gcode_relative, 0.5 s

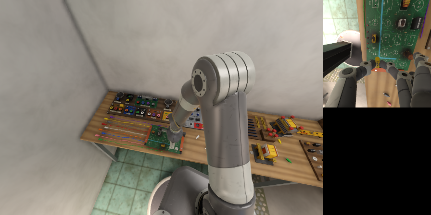R 328 262 98, -5 -1 -100, 98 21 -5, 5, tips 0 -15 175, 30 104 172, 0 14 177, -30 107 171. Base. Head 26 53. Camera 5 190 930, 53 26 -80, 44 -90 0

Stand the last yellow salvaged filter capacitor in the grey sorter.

G91 G1 X117.4 Y-59.4 Z4.5 A0.2 B-0.2 C1.1 S0.0
M100 (index) 0.0 -5.2 1.1
M100 (ring) 0.0 6.1 -3.6
